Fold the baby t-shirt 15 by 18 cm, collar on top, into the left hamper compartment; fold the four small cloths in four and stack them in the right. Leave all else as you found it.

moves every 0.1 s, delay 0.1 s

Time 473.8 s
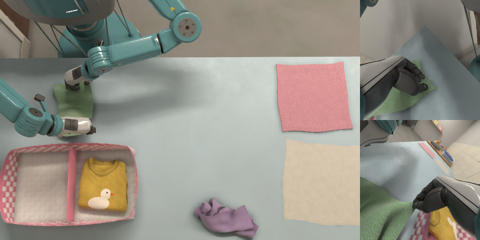C576 R418794316501600500600499501000t516538625i520545624m506549626e343740362 L408807361498600500598502521023t515472625i521433625m504435625e501755389

L501496498500503501500t500503500i500498500
L502497497500503501500
L502498497500503501500
L501498498500503501500
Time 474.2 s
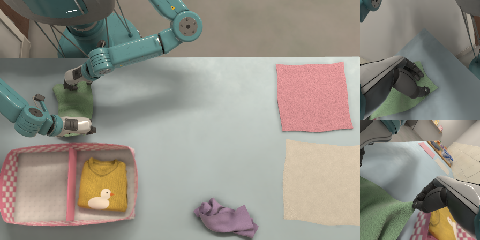C576 R418794316501600500600499501000t516538625i520545624m506549626e343740362 L409805360496600500599504517032t515476625i521430625m504429625e501754389

hold
hold
hold
L499502500
L499504500499499500500
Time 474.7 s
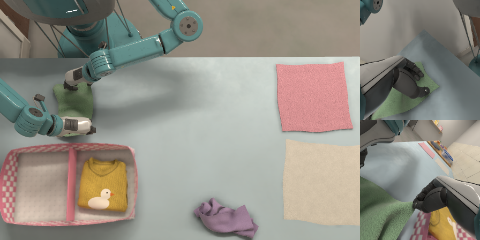C576 R418794316501600500600499501000t516538625i520545624m506549626e343740362 L409805360496600500599504515032t515476625i521430625m504429625e501754388

L498505500
L497506500500498499500
L497505500500498499500
L498504500
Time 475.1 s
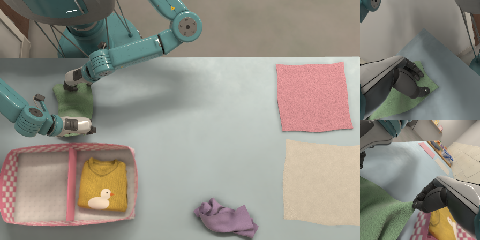C576 R418794316501600500600499501000t516538625i520545624m506549626e343740362 L408807360496600499599504517032t515476625i521430625m504429625e500756388

L499502500500499500500
hold
hold
hold
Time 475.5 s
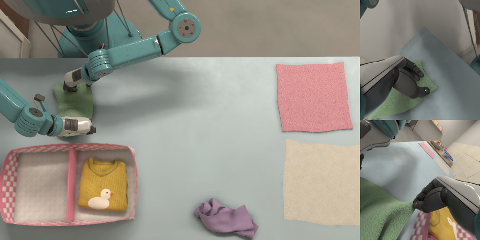C576 R418794316501600500600499501000t516538625i520545624m506549626e343740362 L408808360497600499598504518032t515476625i521430625m504429625e500756388

L500501500
L500502500
L500502500t500501499
L500502500
L500502500
L500502500
L500502500t500498500i500502500
L500503500t501494499i500504499m500502499
Lt501489498i500507498m500503499
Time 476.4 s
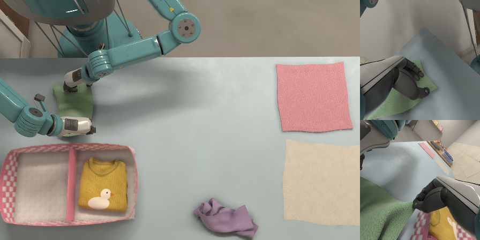C576 R418794316501600500600499501000t516538625i520545624m506549626e343740362 L408808360496600499598504518031t515477624i521431625m504430625e500756389

Li500506499
Lt500495499m500502500
Lt500500501i500500501
Lt500502502
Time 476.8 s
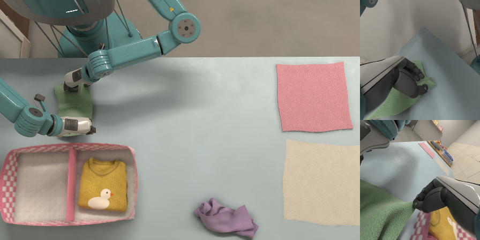C576 R418794316501600500600499501000t516538625i520545624m506549626e343740362 L408809360496600499598504518019t516468623i521436625m504433624e500756389

Lt500503501m500500501
Lt500500501i500501500m500502501
Lt501490497i500508498m500505499
Lt502479493i499514496m500509498
Lt503475490i499517494m500510497
Li499514495m500508498
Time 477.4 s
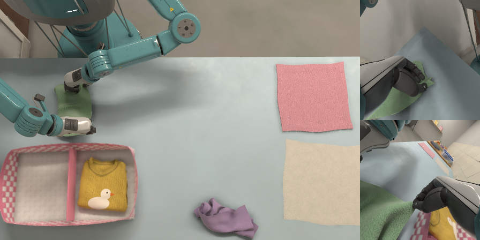C576 R418794316501600500600499501000t516538625i520545624m506549626e343740362 L408809360496600499598504518003t516459620i520442623m504439623e500757389

L500502500t502483492m500506498
Lt502482492i500515494m501506498
Li500516494m501506498
L501503499t503481491m501507498
Li499517493m500507498
L501503500t502480491
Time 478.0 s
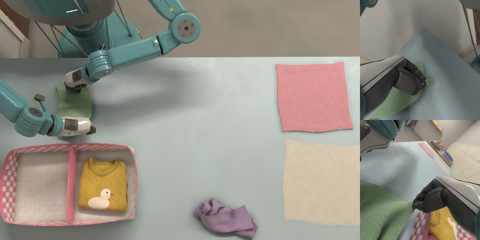C576 R418794316501600500600499501000t516538625i520545624m506549626e343740362 L408809360496600499598504518000t516458621i520443624m504444623e500757389

Li499517493m500507498
Lt503479491
Li501518492m500507497
L501502499t504478490m500507497
Li500518492
Lt503478489i496514494m500508497
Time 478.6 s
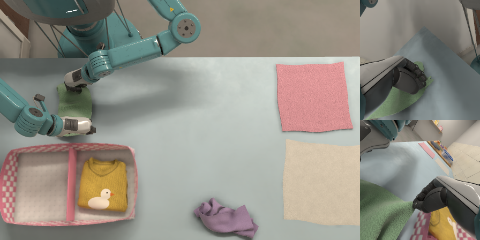C576 R418794316501600500600499501000t516538625i520545624m506549626e343740362 L408809360496600499598504518000t516454621i523452621m504444624e500756389

L500502500
Lm501509497
Lt504481491i499512495
Li499513494
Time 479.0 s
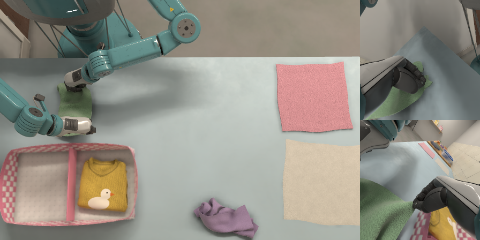C576 R418794316501600500600499501000t516538625i520545624m506549626e343740362 L408809360496600499598504518000t514454620i521450623m503445624e500757389

Lm501509496
Lt504480490m501510496
Li495510495
hold
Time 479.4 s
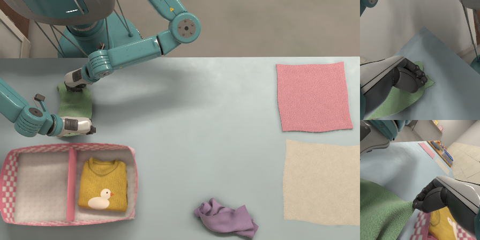C576 R418794316501600500600499501000t516538625i520545624m506549626e343740362 L408809360496600499598504518000t515453621i524452622m504444625e500757389

Li496512494
Li500515493
hold
Lt505479489i496511494m500511495
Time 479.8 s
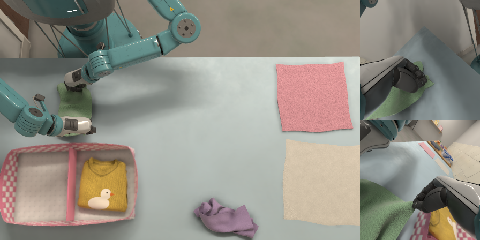C576 R418794316501600500600499501000t516538625i520545624m506549626e343740362 L408809360496600499598504518000t513453621i521452623m504444625e500756389

Li499513493
hold
Lt505480490i497510494
Li499512494
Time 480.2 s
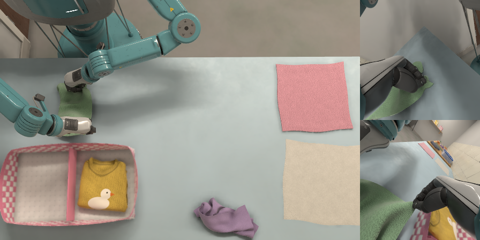C576 R418794316501600500600499501000t516538625i520545624m506549626e343740362 L408809360496600499598504518000t512452620i520453622m502444625e500757389

hold
hold
hold
Lm502512495
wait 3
L501501500
L501499500
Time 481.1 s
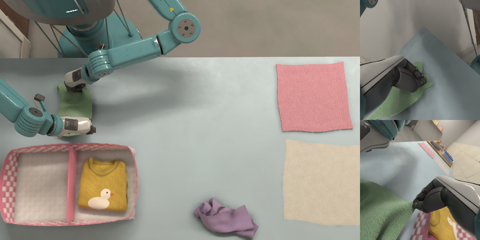C576 R418794316501600500600499501000t516538625i520545624m506549626e343740362 L408809360496600499598504518000t512452621i520454622m502444625e500757389

L501496500m503512495
L501493501500501500500
L501491501
L501490501500501500500
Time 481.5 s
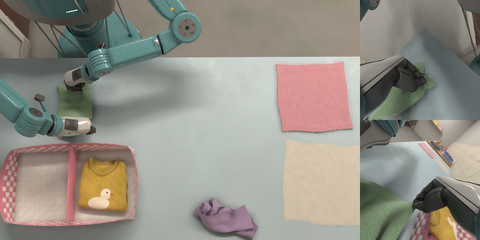C576 R418794316501600500600499501000t516538625i520545624m506549626e343740362 L408806360496600499599504517000t513451621i521454622m504444626e500755388

L502489502500502499500
L504488504500503499500t506481490
L505487505501504499500
L505487505501505499500
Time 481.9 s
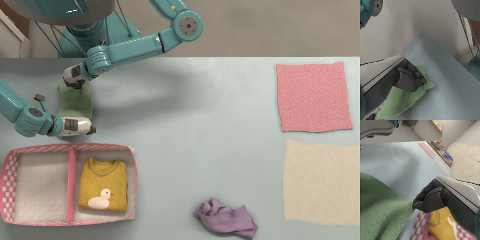C576 R418794316501600500600499501000t516538625i520545624m506549626e343740362 L409802361497600499599503514000t513451621i521454623m504444626e501753388

L504489504500505499500
L503493503
L502496502500501500500
hold
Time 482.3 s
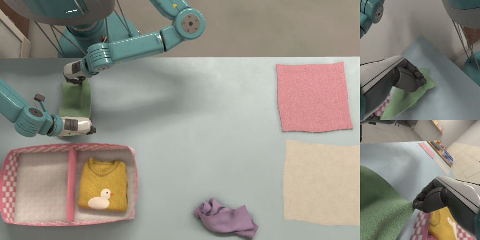C576 R418794316501600500600499501000t516538625i520545624m506549626e343740362 L411797363498600499600502508000t513451621i521454623m504444626e503750388

hold
hold
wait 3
R500498500 L500498500500501500500
R500495500 L501495500
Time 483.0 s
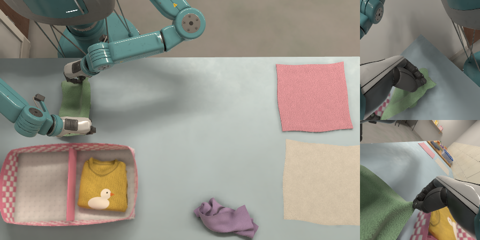C576 R418794316501600501600499501000t516538625i520545624m506549626e343740362 L411797363498600500600502508000t513451621i521454623m504444626e503750388

R501490500e499489497 L502490501500501500500
R501486500500500501500e499486497 L503486502500502499500
R501482500e499487497 L503482502
R501480500 L503480502501502500500
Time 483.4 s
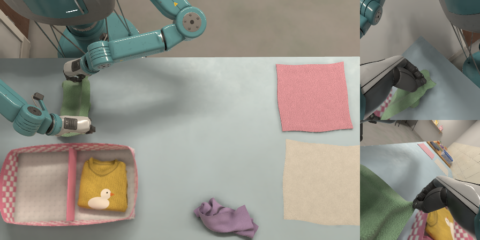C576 R419789316501600500600499501000t516538625i520545624m506549626e342735360 L412792364499600499600501505000t513451621i521454623m504444626e504747387

R501477499 L504478502501503500500
R502476500 L505476502500503499500
R502476500500500501500 L505475502500502499500
R502475500 L504476502
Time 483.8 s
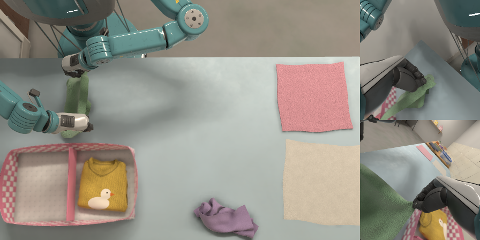C576 R419780316501600500600499501000t516538625i520545624m506549626e342731360 L414784364499600500600501502000t513451621i521454623m504444626e505744386

R502476500 L504477502501501500500
R501478500 L505478502
R501479500 L505478501500501500500
R502478500e503482500 L505478501
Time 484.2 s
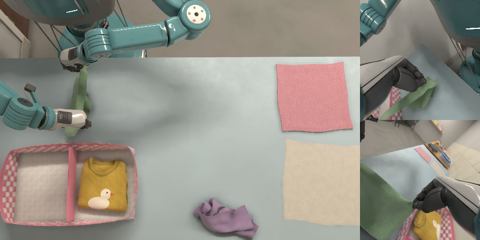C576 R420769316500600500600500501000t516538625i520545624m506549626e343725359 L416773365500600500600500501000t513451620i521454623m504444626e506738386

R503477500e503478501 L505477502
R503475500499500500500 L506475501e503485500
R502475500 L506475501
R502475500 L506475501
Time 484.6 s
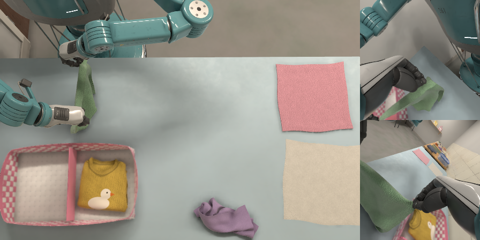C576 R421760316500600500600500501000t516538625i520545624m506549626e344718360 L418764366500600500600500500000t513451620i521454623m504444626e507734386

R502476500 L506477501
R503478500 L506478501
R502481500 L505480501
R502484501 L504484500
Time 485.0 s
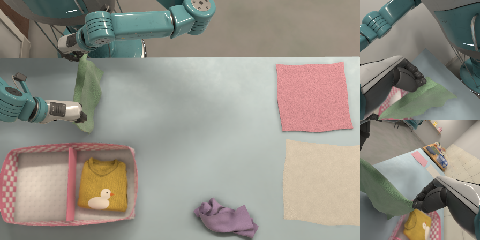C576 R422749316500600500600500501000t516538625i520545624m506549626e348712361 L421753366500600500600500500000t513451620i521454623m504444626e508728386

R501488500 L503489500
R501492500 L502493501
L501496500
hold
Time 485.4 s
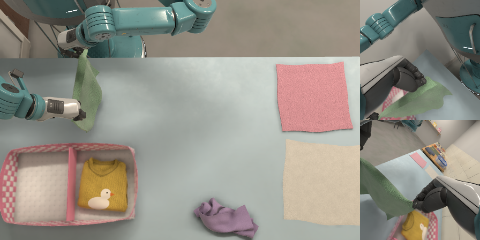C576 R422745316500600500600500501000t516538625i520545624m506549626e349710362 L422748366500600500600500500000t513451620i521454623m504444626e508727386

hold
hold
hold
hold
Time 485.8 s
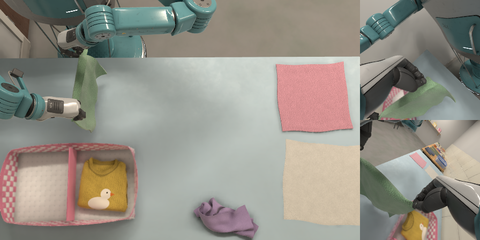C576 R423744316500600500600500501000t516538625i520545624m506549626e350710362 L422748366500600500600500500000t513451620i521454623m504444626e508727386

hold
hold
hold
hold
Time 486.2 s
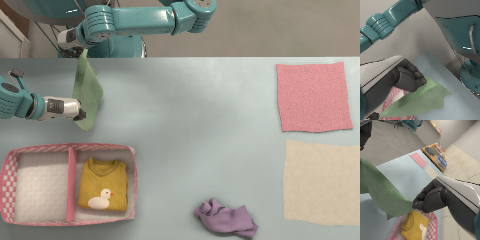C576 R423744316500600500600500501000t516538625i520545624m506549626e350710362 L422748366500600500600500500000t513451620i521454623m504444626e508727386

hold
hold
hold
hold
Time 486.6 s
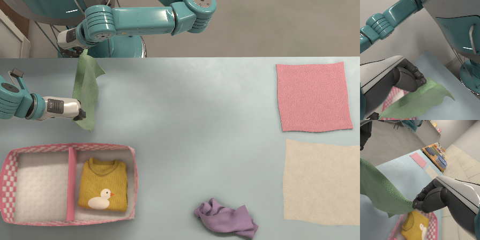C576 R423744316500600500600500501000t516538625i520545624m506549626e350710362 L422748366500600500600500500000t513451620i521454623m504444626e508727386

hold
hold
hold
hold
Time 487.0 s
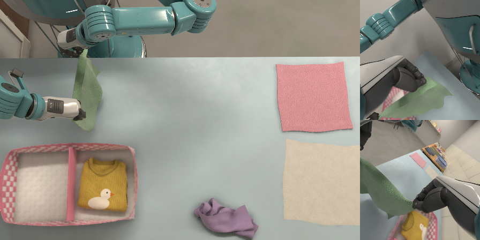C576 R423744316500600500600500501000t516538625i520545624m506549626e350710362 L422748366500600500600500500000t513451620i521454623m504444626e508727386

hold
hold
hold
hold
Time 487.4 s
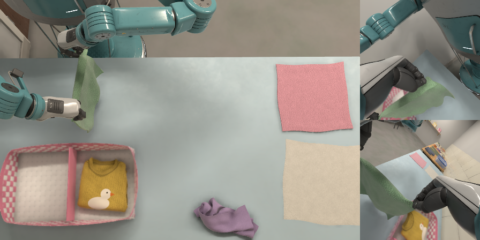C576 R423744316500600500600500501000t516538625i520545624m506549626e350710362 L422748366500600500600500500000t513451620i521454623m504444626e508727386

hold
hold
hold
hold
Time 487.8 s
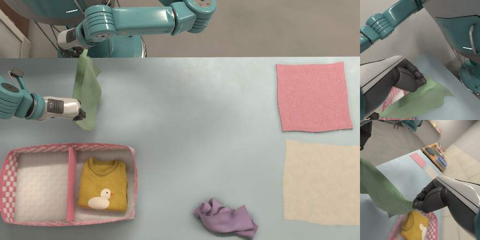C576 R423744316500600500600500501000t516538625i520545624m506549626e350710362 L422748366500600500600500500000t513451620i521454623m504444626e508727386

hold
hold
R500503500 L500503501500500499500
R499506499500500499500 L499506501
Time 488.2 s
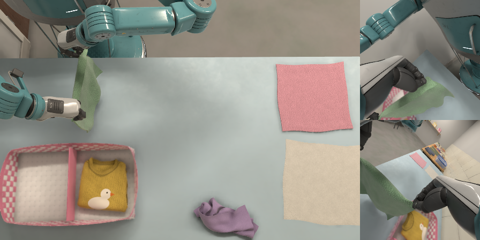C576 R423744316500600500600500501000t516538625i520545624m506549626e350710362 L422748366500600500600500500000t513451620i521454623m504444626e508727386

R498510499500500498500 L498509501500500498500
R497512498500500497500 L498512501500500497500
R497513499500500497500 L497513501500500497500
R496512499500500497500 L496511501500500497500
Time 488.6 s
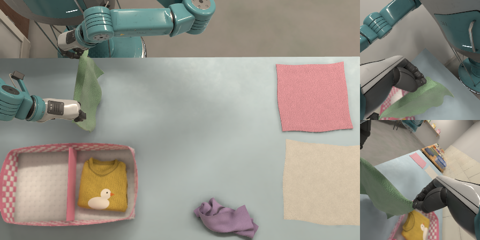C576 R422748316502600500600498501000t516538625i520545624m506549626e346713361 L421752366503600500600497500000t513451620i521454623m504444626e507728385

R494510499500500496500 L494509501500500496500
R490507499500500496500 L492507500500500496500
R487506500501500496500e478506497 L488506500500500496500
R484505500500500495500 L485506500500500495500e484495484
